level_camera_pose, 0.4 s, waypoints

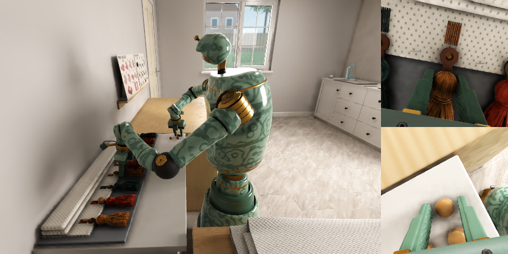R -90 553 1237, 8 94 34, 97 0 -23, 34. L -325 529 759, -17 99 0, 1 0 100, 29. Base. Camera 1350, 0 37 93, 100 1 0
R478638559508594534597500477034 L419632440483599500501500600029 B500500500

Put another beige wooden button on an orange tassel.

R478639559508594534598499478000 L419636440483599500501500600043
